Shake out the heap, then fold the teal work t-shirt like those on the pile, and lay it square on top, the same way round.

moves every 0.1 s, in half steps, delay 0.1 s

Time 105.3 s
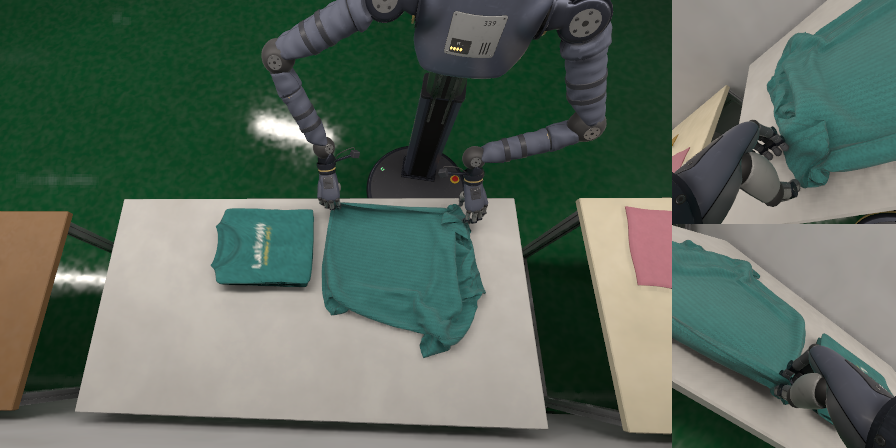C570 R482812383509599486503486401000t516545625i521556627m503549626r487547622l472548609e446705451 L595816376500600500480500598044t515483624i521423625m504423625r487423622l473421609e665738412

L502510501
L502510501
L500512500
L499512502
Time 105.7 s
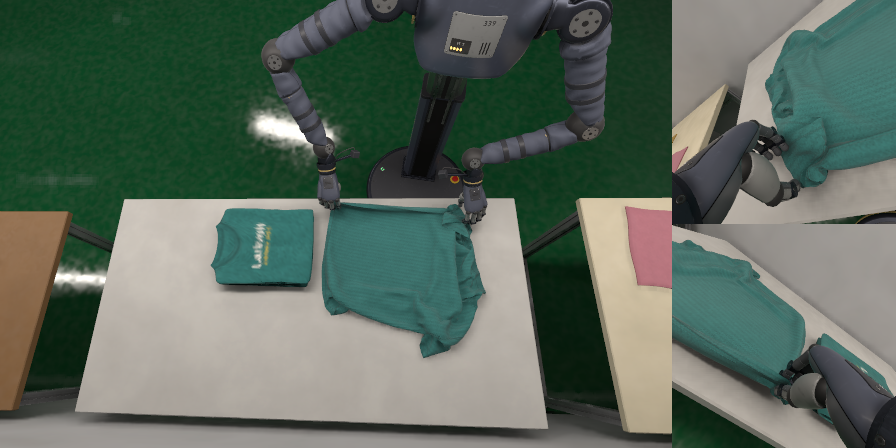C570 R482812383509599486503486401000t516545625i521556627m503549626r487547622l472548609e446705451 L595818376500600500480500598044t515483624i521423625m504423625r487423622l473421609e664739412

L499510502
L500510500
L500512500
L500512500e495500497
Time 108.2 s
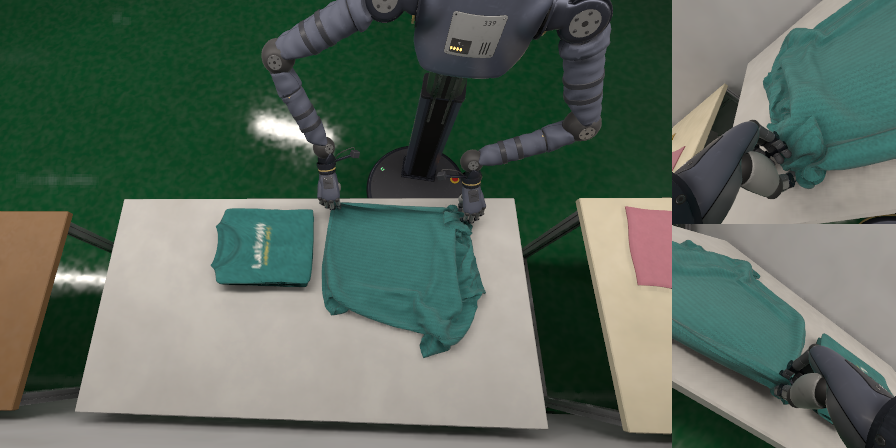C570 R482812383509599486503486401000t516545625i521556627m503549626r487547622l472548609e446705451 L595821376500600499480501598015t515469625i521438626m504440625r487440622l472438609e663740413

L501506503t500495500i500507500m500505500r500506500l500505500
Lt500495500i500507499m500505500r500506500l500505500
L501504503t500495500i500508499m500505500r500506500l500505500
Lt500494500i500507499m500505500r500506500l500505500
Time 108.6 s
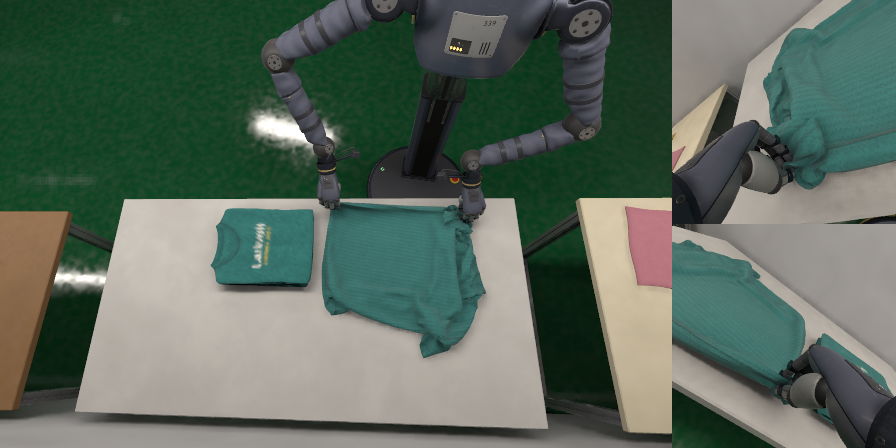C570 R482812383509599486503486401000t516545625i521556627m503549626r487547622l472548609e446705451 L595821376500600499480501598003t515464625i521446626m504446625r487448622l472444609e663740413

Lt500494500i500506499m500505500l500505500
Lt500492499i500502499m500506499l501505500
Lt500489497i499507498m500502499
Lt502474489i498515494m500506496
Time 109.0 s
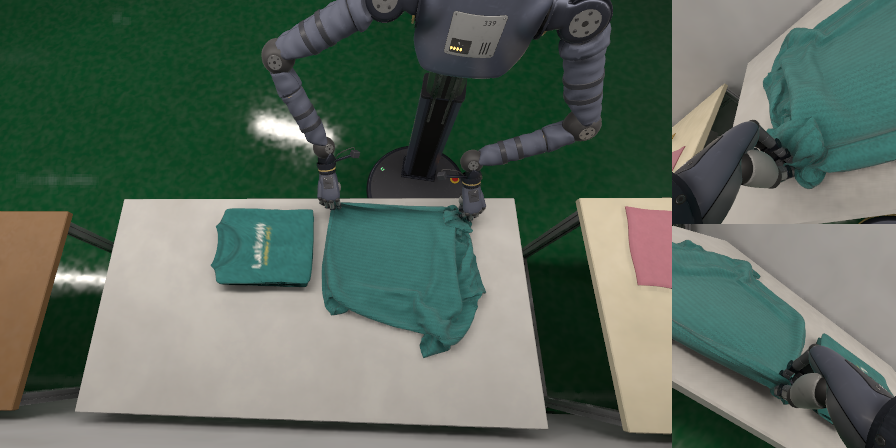C570 R482812383509599486503486401000t516545625i521556627m503549626r487547622l472548609e446705451 L595821376500600499480501598000t515462626i521447626m504450626r487453622l472450609e663740413

L501504503t505461480i498523490m501510494
Lt506457476i498525488m501511493
hold
hold
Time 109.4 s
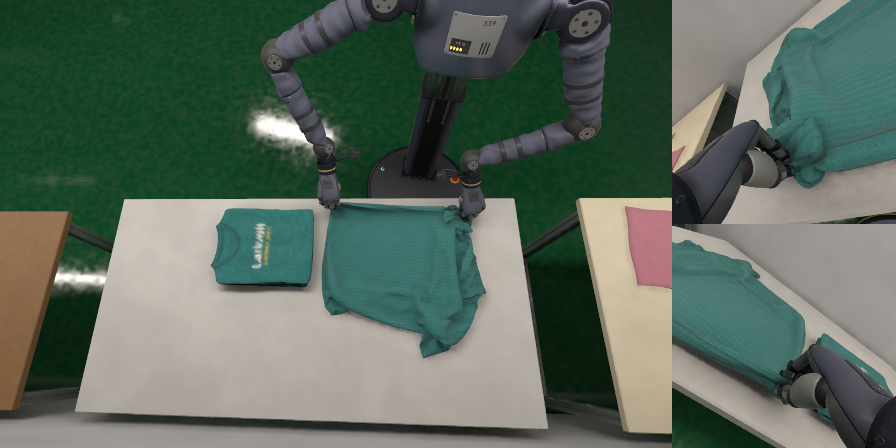C570 R482812383509599486503486401000t516545625i521556627m503549626r487547622l472548609e446705451 L595821376500600499480501598000t515461625i521448626m505450625r487453622l473451609e663740413

hold
hold
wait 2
L502492501
L503480502
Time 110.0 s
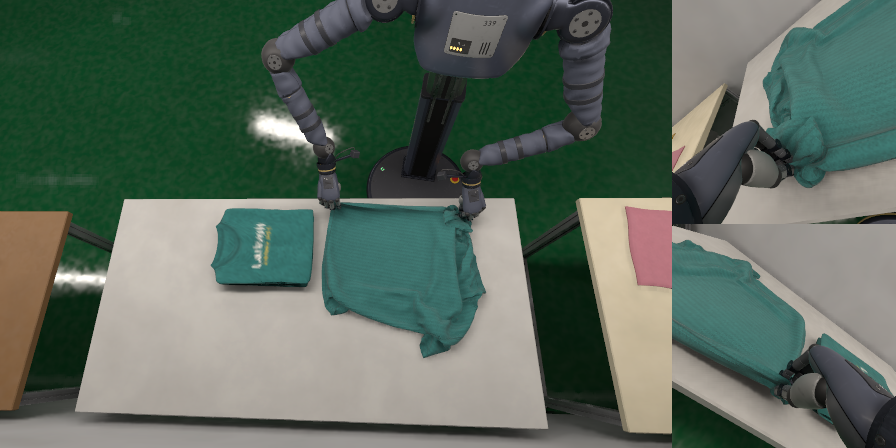C570 R482812383509599486503486401000t516545625i521556627m503549626r487547622l472548609e446705451 L595820376500600499480500598000t515461625i522448626m504451625r487453622l473451609e664740413

L508466502
L511458504
L516458504
L520462502502504501500
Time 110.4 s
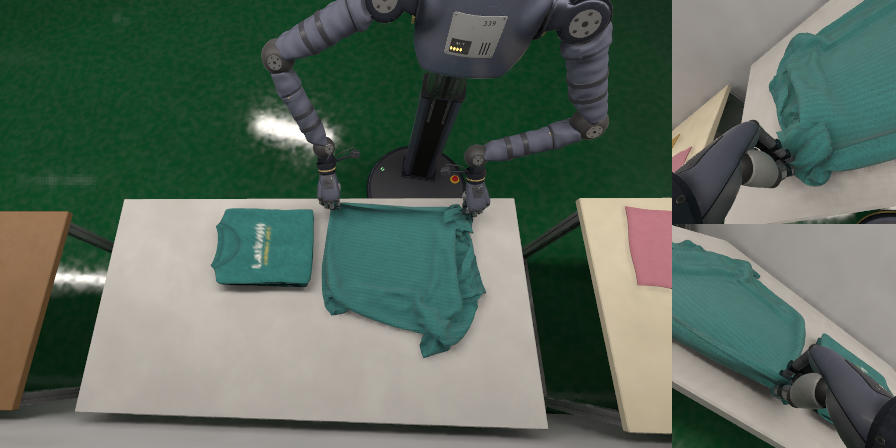C570 R482812383509599486503486401000t516545625i521556627m503549626r487547622l472548609e446705451 L597812377500600500480500598000t515461625i522448626m504451625r487453622l473451609e669737413

L525466500502506501500
L530468501500508500500e537472491
L535470503501508498500e541468493
L542472503500508500500e545464498
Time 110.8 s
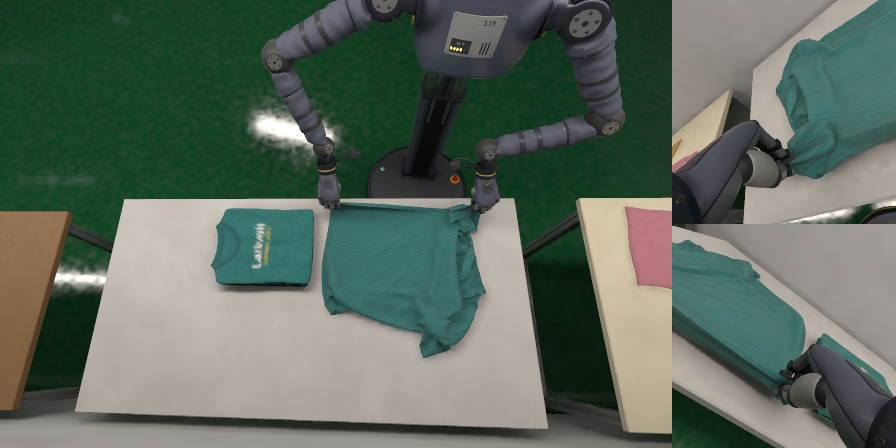C570 R482812383509599486503486401000t516545625i521556627m503549626r487547622l472548609e446704451 L604805378500600500486500599000t515461625i522447626m504451625r487453622l473451609e677731412

L547476501500506500500
L549480502500506500500
L545486502500506500500
L536490502
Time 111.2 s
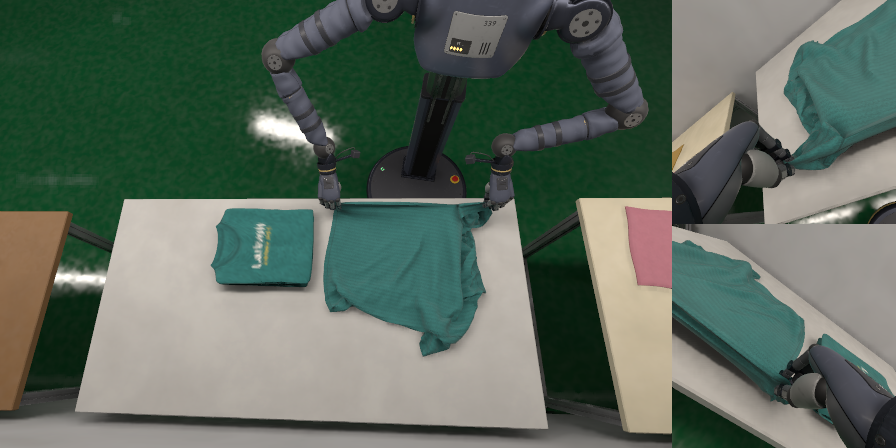C570 R483812383509599486503486401000t516545625i522557627m503549626r487547622l472548609e446705451 L613800378500600500491500600000t516461625i522447626m504451625r487453622l473451609e687723413

L521496500501502498500
hold
hold
hold
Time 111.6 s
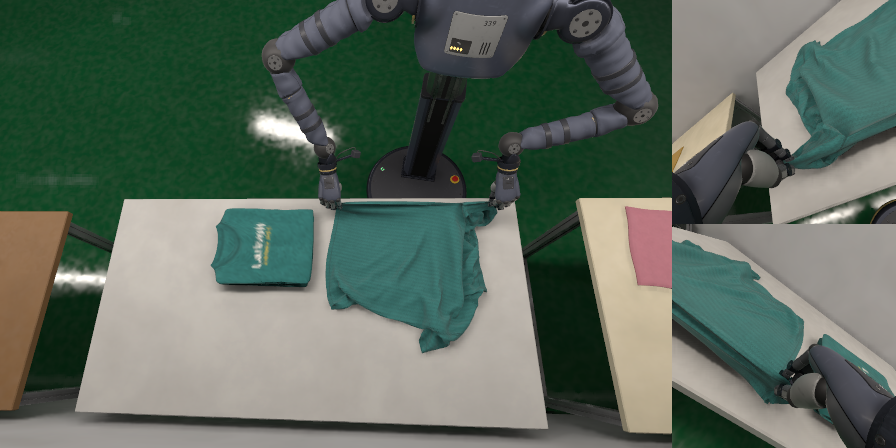C570 R483812383510599486503486401000t516545625i522557627m503548626r487547622l472548609e446705451 L615800378500600501492499600000t516461625i522447626m504451625r487453622l473451609e688722413

hold
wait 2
L503496504500506500500
L497490510500514500500
L491484516498522499500
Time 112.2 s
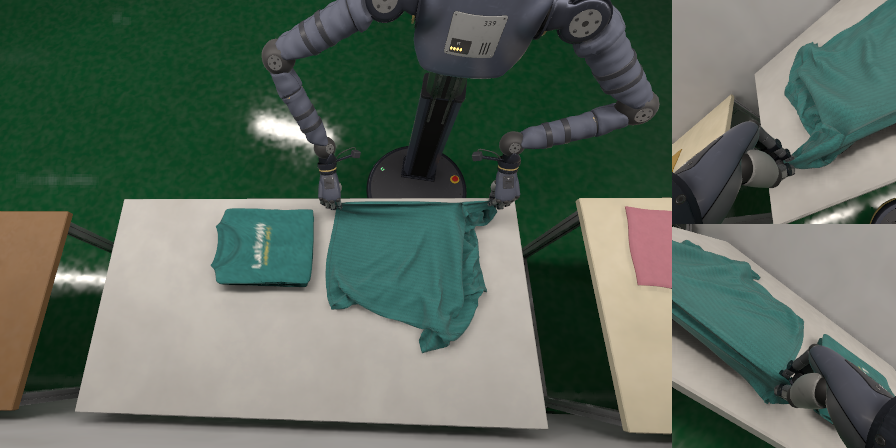C570 R483812383510599486503486401000t516545625i522557627m503548626r487547622l472548609e446705451 L615799379499600501497499600000t516461625i522447626m504451625r487453622l473451609e689721413

L486482520499528497500
L487484523501530498500
L487488523500532500500
L489494524500532500500e513480493
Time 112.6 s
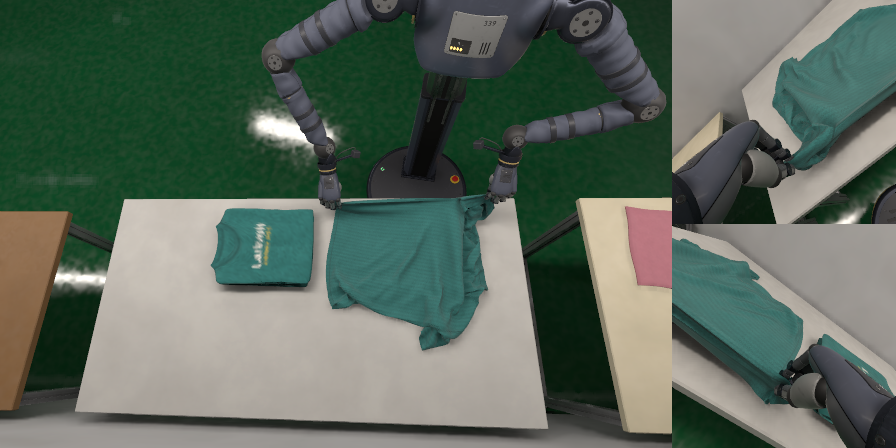C570 R483812383509599486503486401000t516545625i522557627m503548626r487547622l472548609e446705451 L611795385500600500522500598000t516460625i522447627m504451624r487453622l473451609e692718413

L492498526500532500500
L493502528500532500500
L496506532500532500500
L497510533500532500500
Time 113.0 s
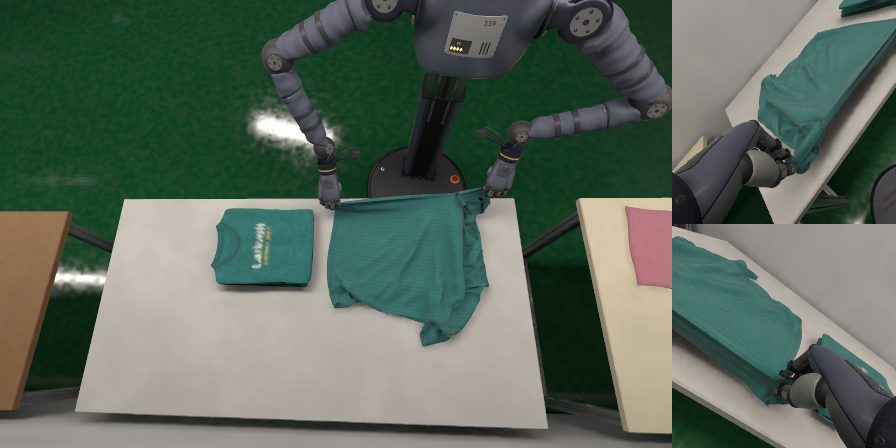C570 R483812383509599486503486401000t516545625i522557627m503548626r487547622l472548609e446705451 L609795391500600500544500590000t516460625i522446627m504451624r487453622l473451609e694714413

L497512535500532500500
L497512533500532500500
L499514534500532500500
L497516533500532500500t504460477
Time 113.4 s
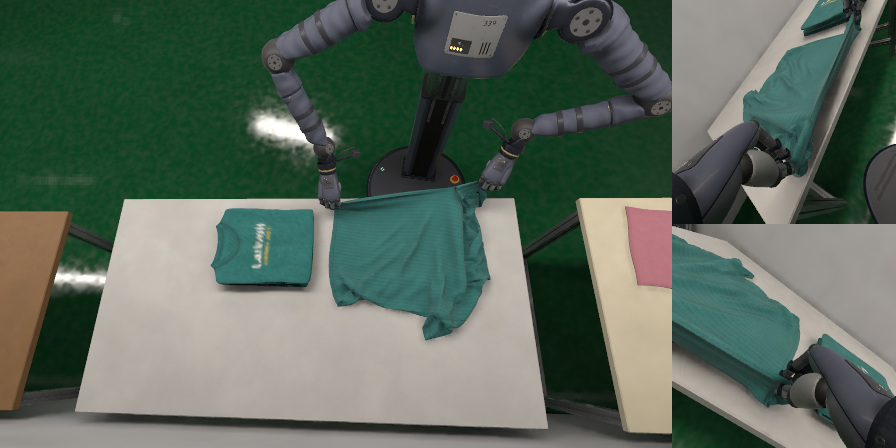C570 R483812383509599486503486401000t516545625i522557627m503548626r487547622l472548609e446705451 L609798397500600500562500579000t517459625i522446627m504451624r487453622l473451609e696712413

L496518532500532500500
L497520530500532500500e497496489
L494524531500534500500
L492528530500534500500
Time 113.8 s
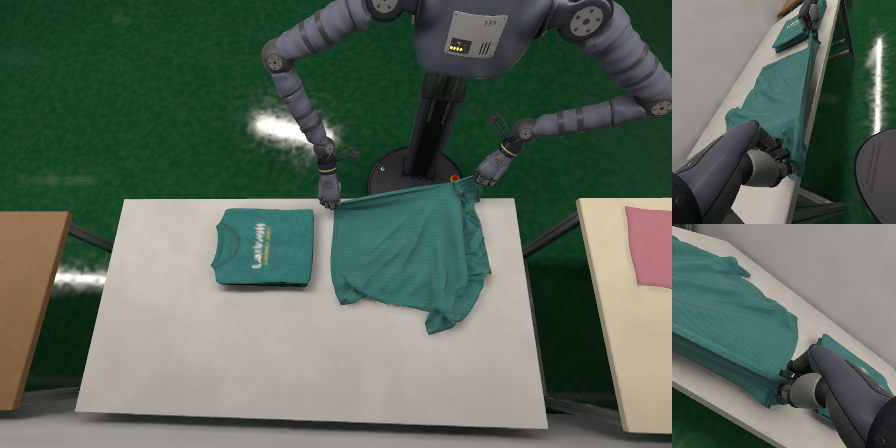C570 R483812384509599486503486401000t516545625i522557627m503548626r487547622l472548609e446705451 L607803404500600499581500559000t517459625i522445627m504451624r487453622l473451609e696712412

L492532530503532499500
L492536530501532498500
L491536529500530500500
L493532524502526501500
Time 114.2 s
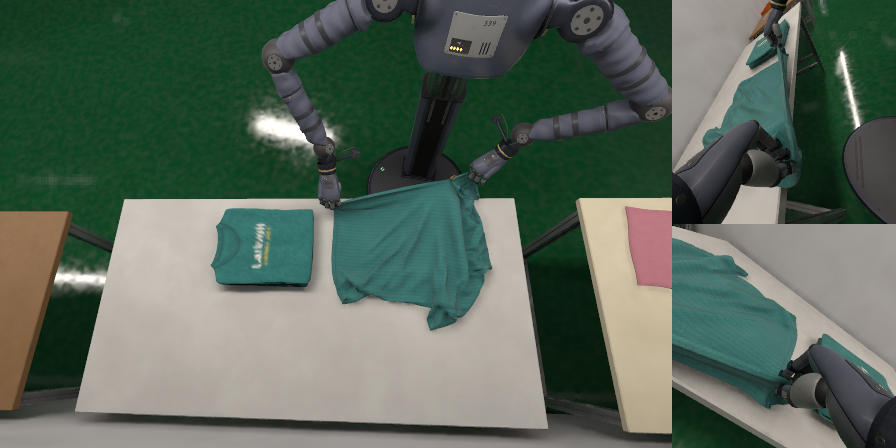C570 R483812384509599486503486401000t516545625i522557627m503548626r487547622l472548609e446705451 L605810410500600500592500540000t517459625i522445627m504452624r487453622l473451609e693714410

L496524516500520500500
L499514511
hold
hold
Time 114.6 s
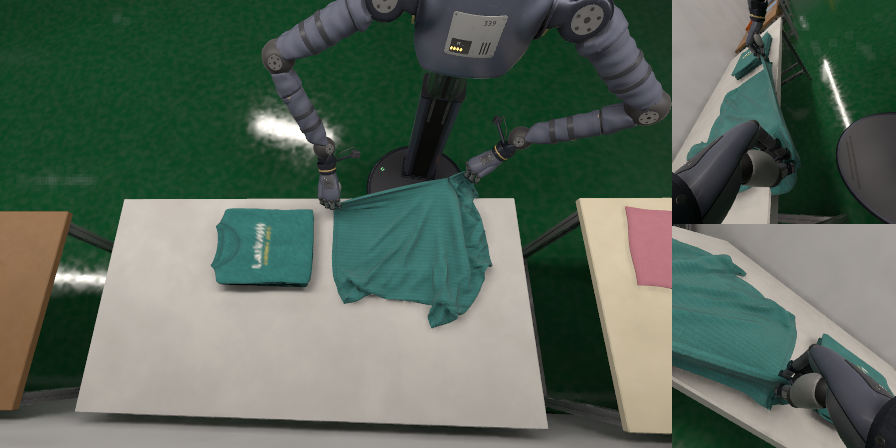C570 R483812384509599486503486401000t516545625i522557627m503548626r487547622l472548609e446705451 L604812412500600499594500534000t517459625i522445627m504452624r487453622l473451609e691716409

hold
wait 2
Lm500509495
Lt502470485i498520492m500503498r500495501l498495501
Lt499497496i499498499m500487501r500487501l497484502
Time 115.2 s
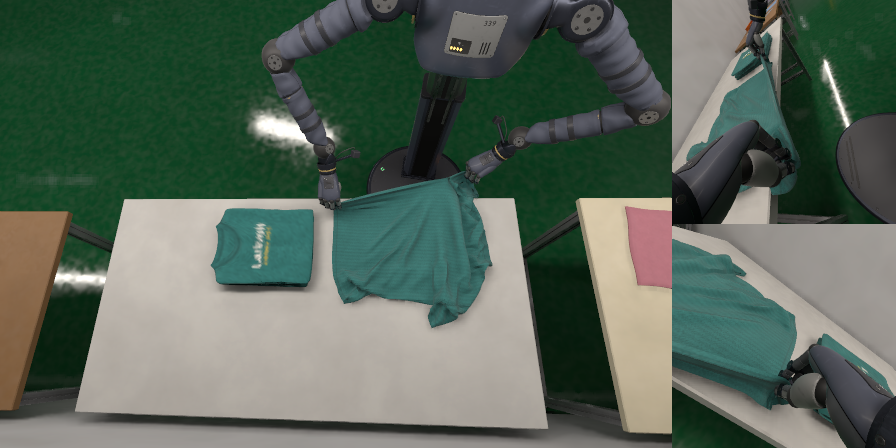C570 R483812384509599486503486401000t516545625i522557627m503548626r487547622l472548609e446705451 L604812412500600499594500534000t516457624i517443627m503452623r487450623l472448610e691716409

Lt499520500i501484500m500474503r499473501l499472500
Lt498528501i504481498m500474502r500480499l501478499
Lt498528501i503483497m501482500r501489499
Lt499512500i501491499r501493499l501494499
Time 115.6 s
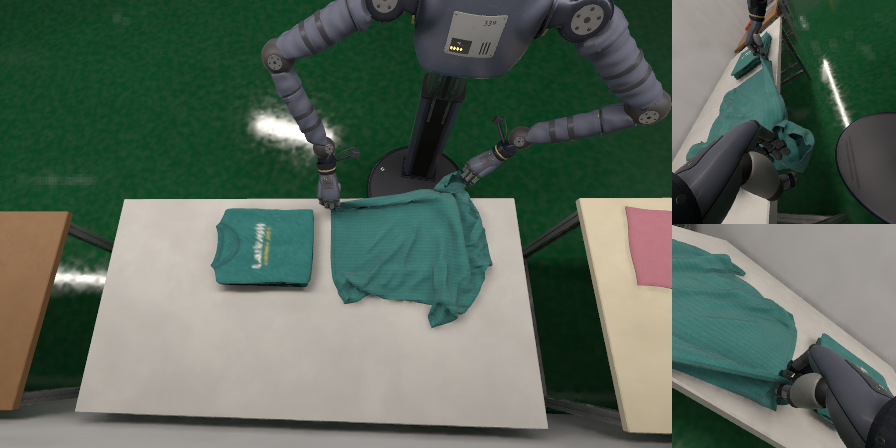C570 R482812383509599486503486401000t516545625i521557627m503548626r487547622l472548609e446704451 L605812412500600499594500534040t515481624i521425625m503426625r487428622l472424610e691716409

Lt500503500i500498500m501498500
Lt500499500
hold
hold
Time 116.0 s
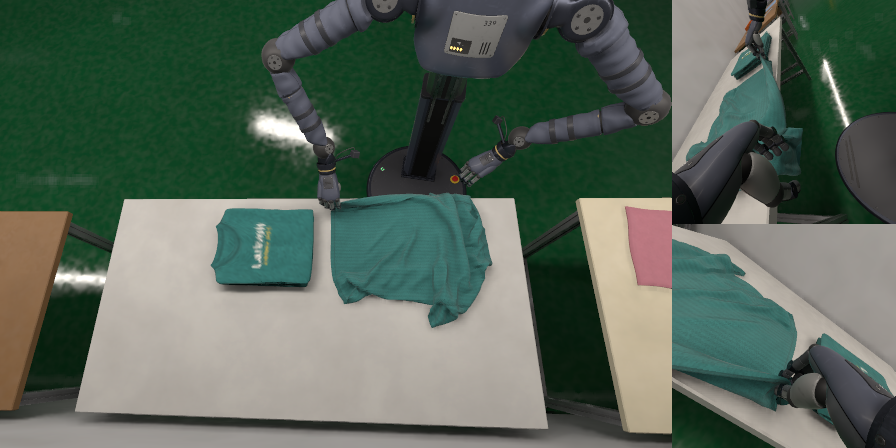C570 R482812383509599486503486401000t516545625i521557627m503548626r487547622l472548609e446704451 L605812412500600499594500534045t515484624i521423625m504423625r488423622l472421609e691716409

hold
hold
hold
hold
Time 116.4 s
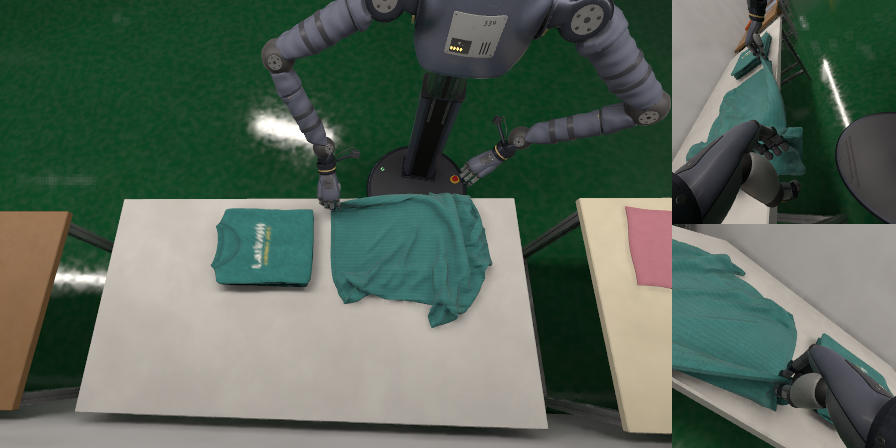C570 R482812383509599486503486401000t516545625i521557627m503548626r487547622l472548609e446704451 L605812412500600499594500534045t515484624i521423625m504423625r488423622l472421609e691716409

L506484497502496501500
L514464492502490501500
L522448485500482500500
L524442481500476500500
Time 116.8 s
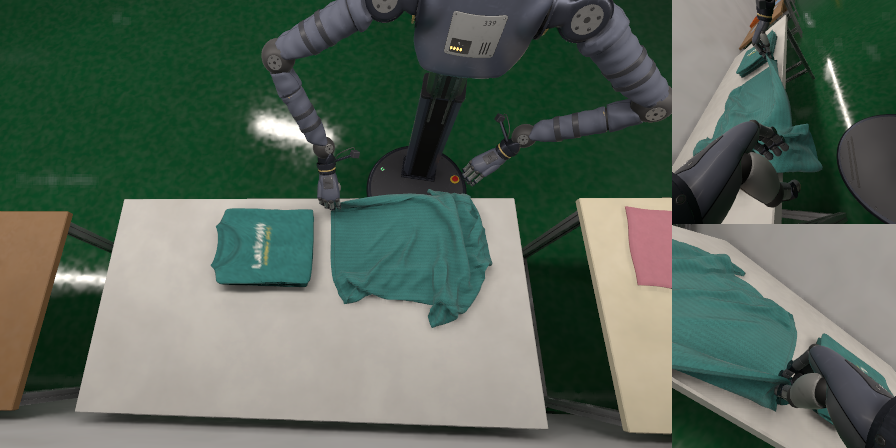C570 R482812383509599486503486401000t516545625i521557627m503548626r487547622l472548609e446704451 L607805410500600500591500541045t515484624i521423625m504423625r488423622l472421609e695711411

L521452480500472500500
L515468481500472500500e515480506
L510476478500470500500e509490505
L508478473500468500500
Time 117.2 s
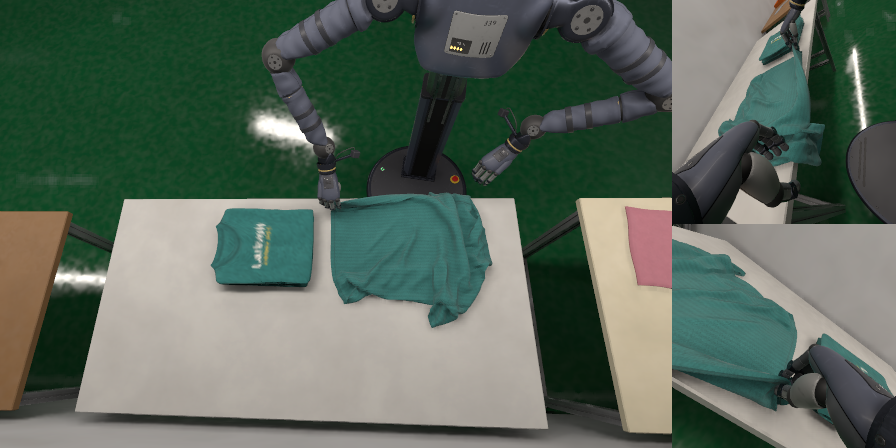C570 R482812383509599486503486401000t516545625i521557627m503548626r487547622l472548609e446705451 L611796405500600500578500562045t515484624i521423625m504423625r488423622l472421609e699706413

L509482475500468500500
L508484473500468500500
L505484471500470500500
L503486470500470500500
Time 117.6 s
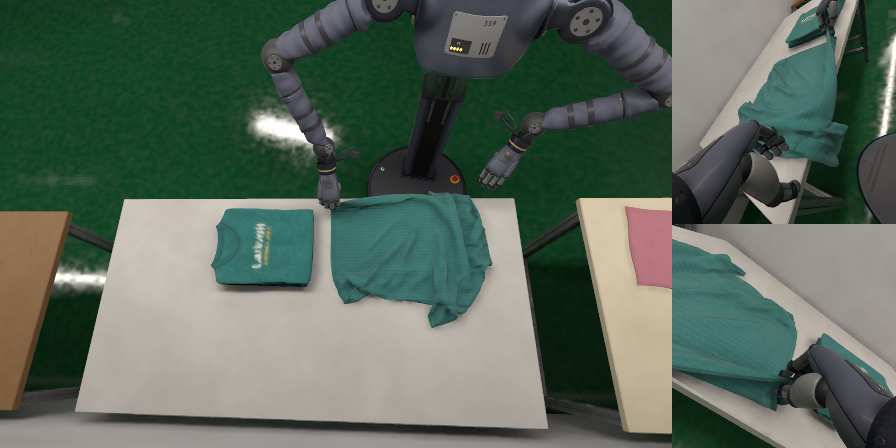C570 R482812383509599486503486401000t516545625i521556627m503548626r487547622l472548609e446704451 L613792398499600500561500579045t515484624i521423625m504423625r488423622l472421609e700706414

L503488467500468500500
L502488464500468500500
L500490463500470500500
L500492463501470498500
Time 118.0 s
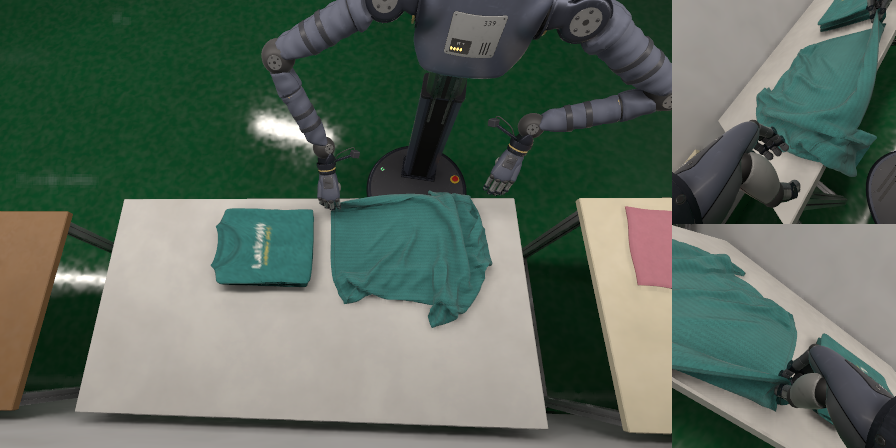C570 R482812383509599486503486401000t516545625i521556627m503548626r487547622l472548609e446704451 L613790391499600501541500591045t515484624i521423625m504423625r488423622l472421609e699708414

L497494461501468498500e481520485
L495496460498468499500e479522484
L495498465498476499500
L496500475500484500500
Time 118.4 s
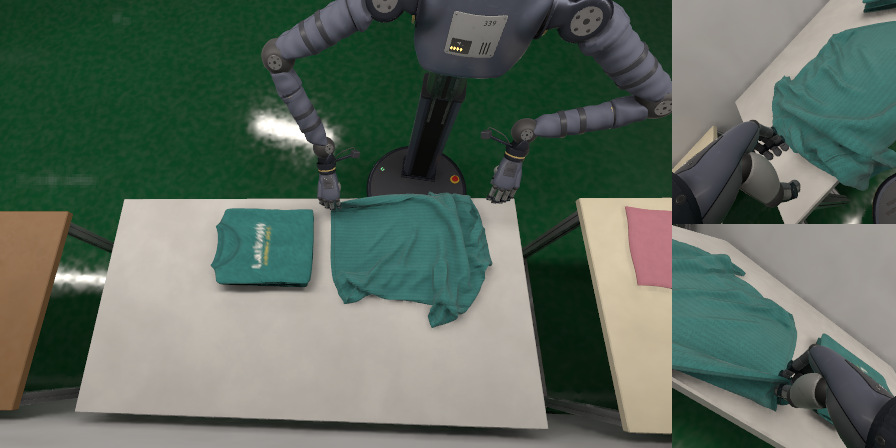C570 R482812383509599486503486401000t516545625i521556627m503548626r487547622l472548609e446704451 L612789383499600500521500598045t515484624i521423625m504423625r488423622l472421609e694713411

L500500488500490500500
hold
hold
hold
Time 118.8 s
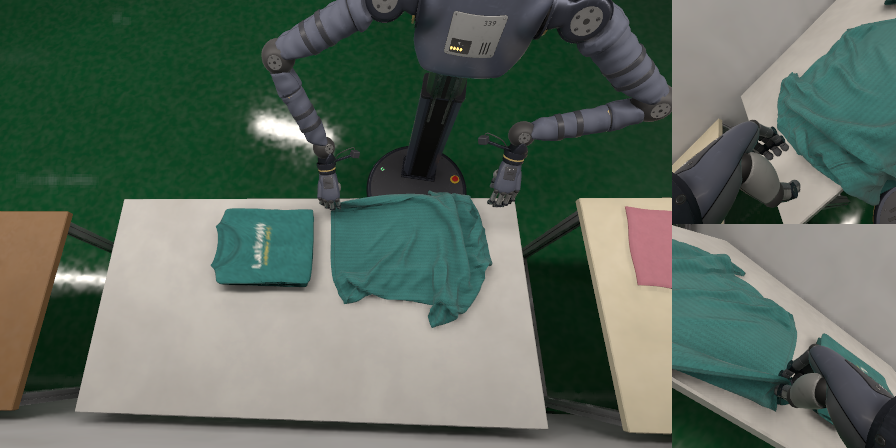C570 R482812383509599486503486401000t516545625i521556627m503548626r487547622l472548609e446704451 L612789382499600500518500598045t515484624i521423625m504423625r488423622l472421609e694714411

hold
hold
hold
hold
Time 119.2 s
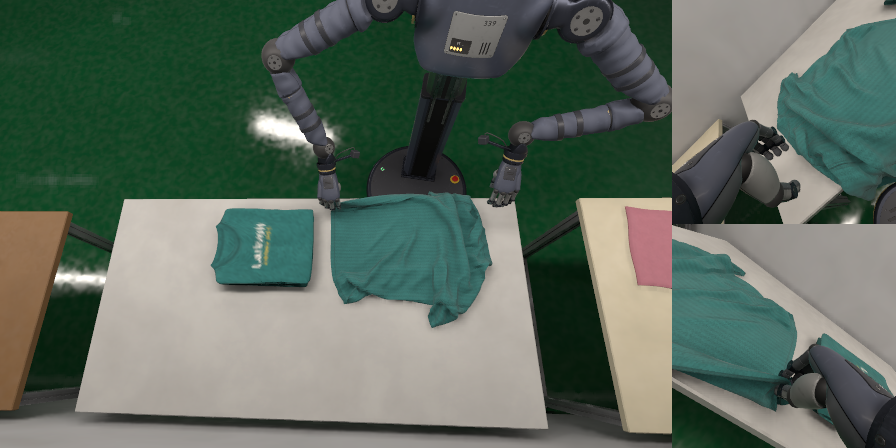C570 R482812383509599486503486401000t516545625i521556627m503548626r487547622l472548609e446704451 L612790382500600500518500598045t515484624i521423625m504423625r488423622l472421609e694714411

hold
hold
hold
hold
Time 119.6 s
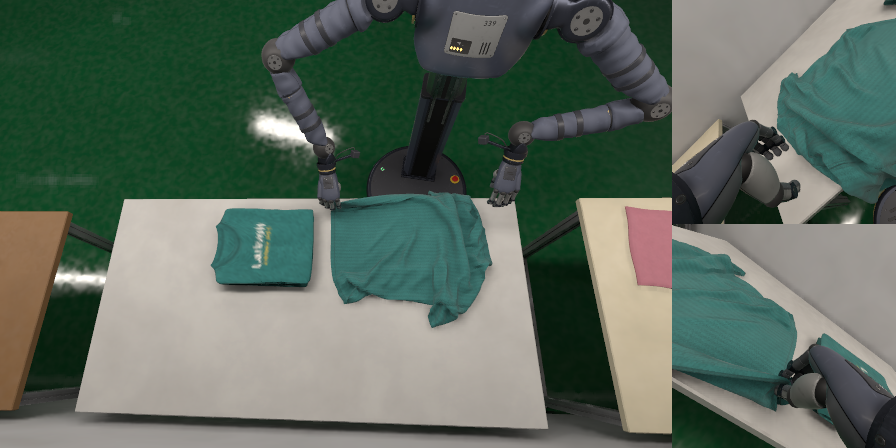C570 R482812383509599486503486401000t516545625i521556627m503548626r487547622l472548609e446704451 L612790382500600500518500598045t515484624i521423625m504423625r488423622l472421609e694714411

hold
hold
hold
hold
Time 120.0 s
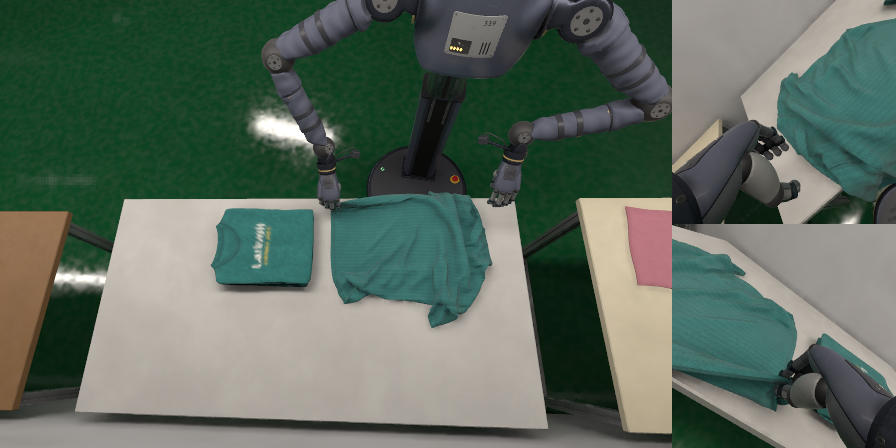C570 R482812383509599486503486401000t516545625i521556627m503548626r487547622l472548609e446704451 L612790382500600500518500598045t515484624i521423625m504423625r488423622l472421609e694714411

hold
hold
L496504495500494500500t500499500r500503500l500503500
L492512489500488500500t501489499i500505500m500503500
L490522485500480500500t500497500i500503500
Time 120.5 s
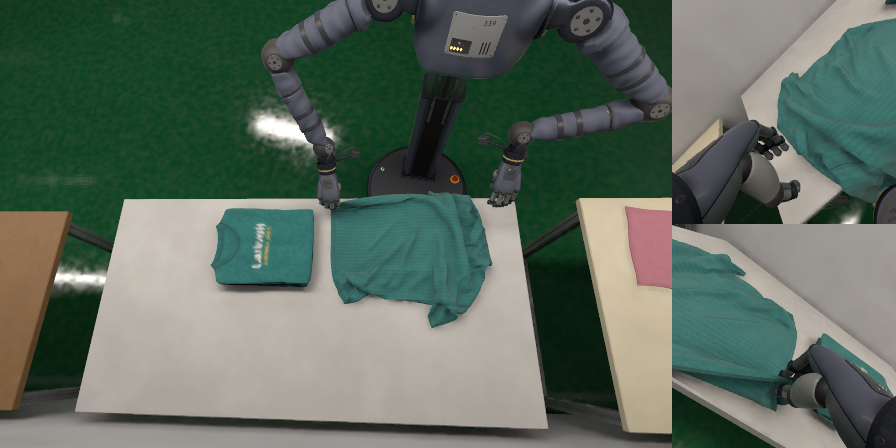C570 R482812383509599486503486401000t516545625i521556627m503548626r487547622l472548609e446704451 L612790381499600500515500599044t515483624i521423625m504424625r488424622l472422609e692716410

L486530483500474500500t500489498i500506499m500503499
L486536483498472499500t499502501i500501500m500501500
L490540485498472499500i500499500
L492544489500472500500t500505501e461538501
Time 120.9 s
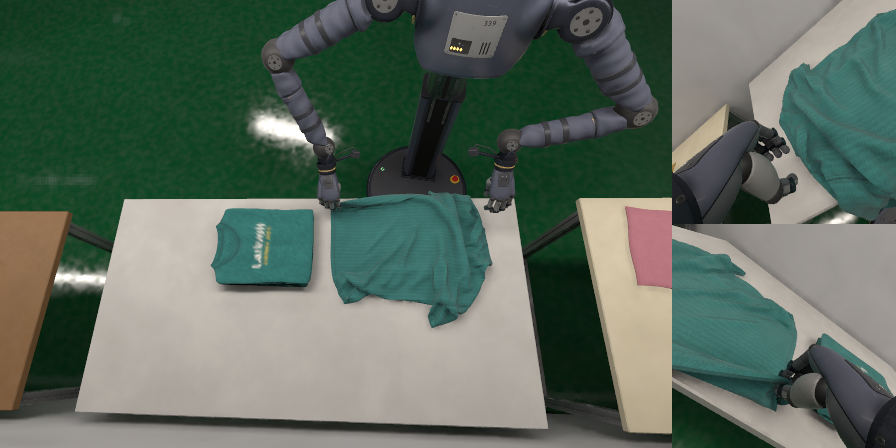C570 R482812383509599486503486401000t516545625i521556627m503548626r487547622l472548609e446704451 L609798377500600500493500600035t515478624i521428625m504427625r488426622l472424609e684725411

L495548493500472500500i500499500e461536501
L497554496500478500500e464532507
L498554499500484500500e469528510
L500546500e477520508
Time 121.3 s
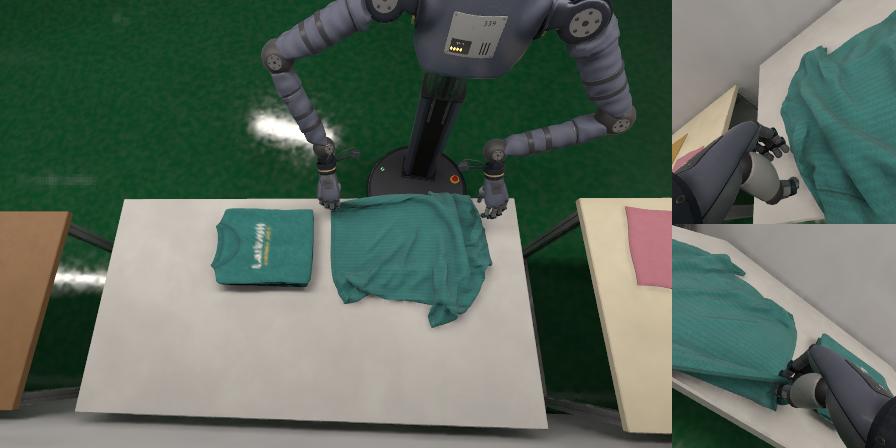C570 R482812383509599486503486401000t516545625i521556627m503548626r487547622l472548609e446704451 L608809376500600500478500597038t515480624i521427625m504427625r488426622l472424609e677731412

L500536500e484512505
L500520500
L500506500500500500500
hold
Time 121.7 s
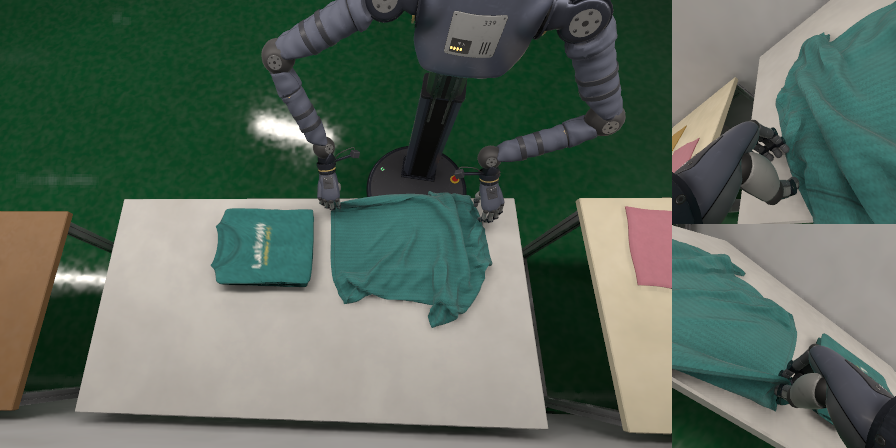C570 R482812383509599486503486401000t516545625i521556627m503548626r487547622l472548609e446704451 L608815376500600500476500597038t515480624i521427625m504427625r488426622l472424609e675733413

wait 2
L500506500
L500510500
L499512502
L502510501
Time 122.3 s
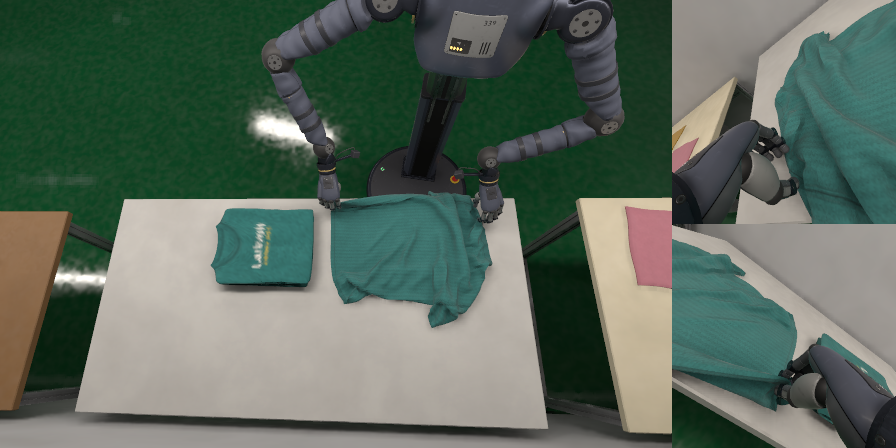C570 R482812383509599486503486401000t516545625i521556627m503548626r487547622l472548609e446704451 L608817376500600500475500597038t515480624i521427625m504427625r488426622l472424609e674734413

L500510500
L500512500
L500512500
L500510500500498500500
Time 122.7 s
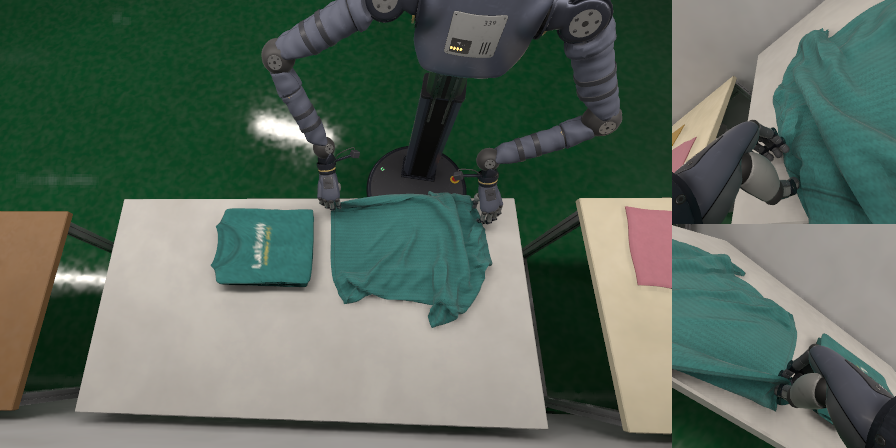C570 R482812383509599486503486401000t516545625i521556627m503548626r487547622l472548609e446704451 L608819376500600500475500597038t515480624i521427625m504427625r488426622l472424609e673734413

L500510500
L500512500
L500512500
L502512501
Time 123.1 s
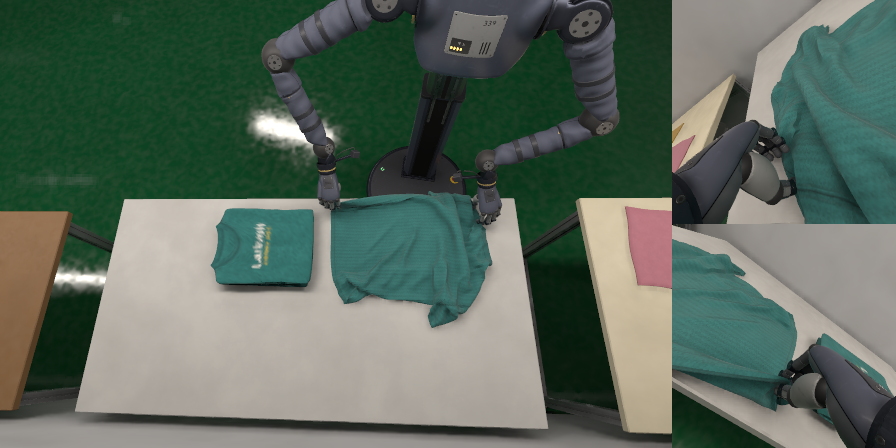C570 R482812383509599486503486401000t516545625i521556627m503548626r487547622l472548609e446704451 L608821376500600499475501597037t515480624i521427625m504427625r488426622l472424609e672735414

L501498503
L501498503
Li500499501
hold
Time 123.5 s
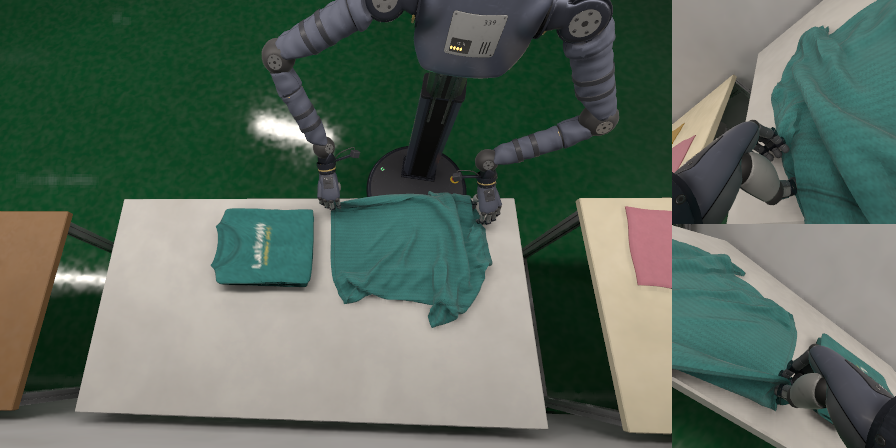C570 R482812383509599486503486401000t516545625i521556627m503548626r487547622l472548609e446705451 L608821376500600500475500597038t515480624i521427625m504427625r488426622l472424609e673735414

hold
hold
Lt500495500i500506500m500505500r500506500l501505500
hold
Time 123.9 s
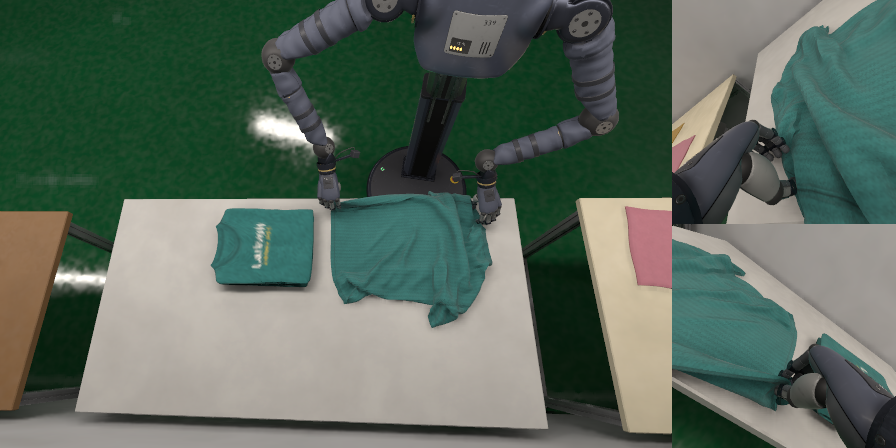C570 R482812384509599486503486401000t516545625i521556627m503548626r487547622l472548609e446704451 L608821376500600500475500597037t515480624i521427626m504427625r488426622l472424609e673735414

L502504501t500495500i500507500m500505500r500506500l500505500
Lt500496500i500507500m500505500r500506500l500505500
L501504503t500496500i500507500m500505500r500506500l500505500
Lt500496500i500507499m500505500r500506500l500505500
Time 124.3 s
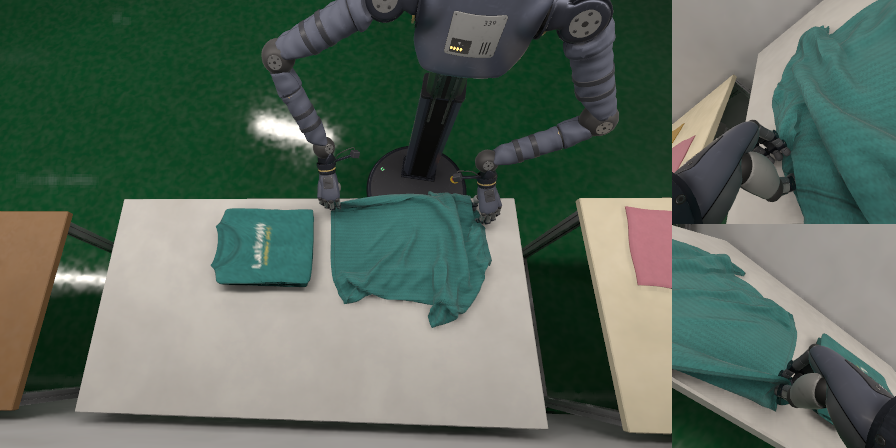C570 R482812383509599486503486401000t516545625i521556627m503548626r487547622l472548609e446704451 L608821376500600499474501597022t515473624i521436626m504435625r488435622l472432609e673735414

Lt500495500i500508499m500505500r500506500l500505500
Lt500495500m500505500r500506500l500505500
L501504503t500495500i500505500m500505500r500506499l500505500
Lt500495500i500505500m500505500r500506499l500505500
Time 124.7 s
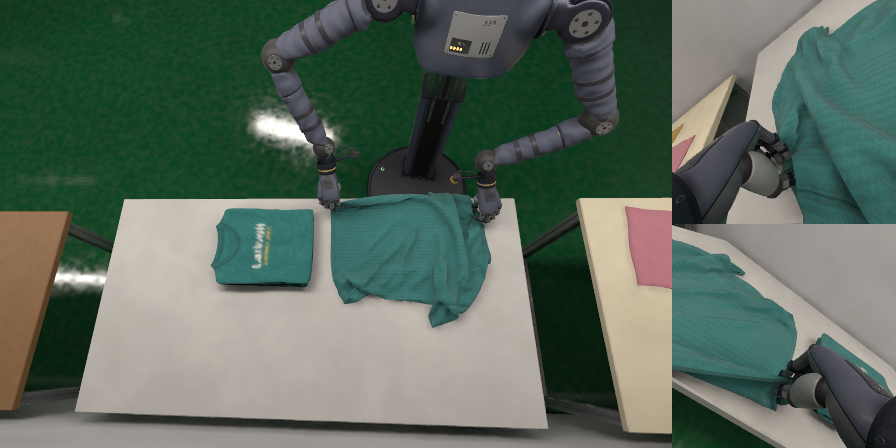C570 R482812383509599486503486401000t516545625i521556627m503548626r487547622l472548609e446704451 L608821376500600499474500597010t515468625i521443625m504441625r488443622l472438609e672735414

Lt500495500i500505500m500505500r500506500l500505500
L501506503t500494500i500505500m500505500l500505500
Lt500493500i500506500m500505500r500505500l500505500
L501504503t500492500i500501500m500505500r500505500l500506500
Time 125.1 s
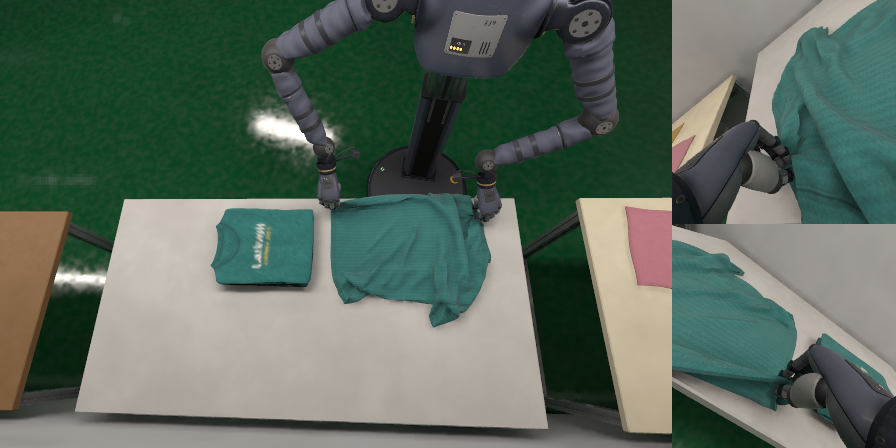C570 R482812383509599486503486401000t516545625i521556627m503548626r487547622l472548609e446704451 L608821376500600499474501597003t515465625i521447626m504447626r488449622l472444609e672735414

Lt500490499m500505500l500506500
Lt500488497i500507498m500502499l501505500
Lt502473489i499516494m500506497
Lt504460479i497523489m501510494
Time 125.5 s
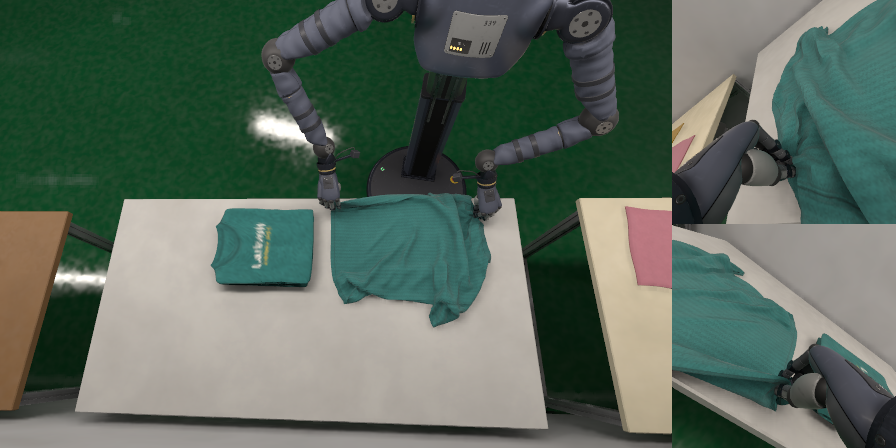C570 R482812383509599486503486401000t516545625i521556627m503548626r487547622l472548609e446704451 L608821376500600500474500597000t516462626i523449626m504450626r488453622l473451610e673735414

Lt505456475i495525487m501512493
Lt505458476i494523488
Li495524488
hold
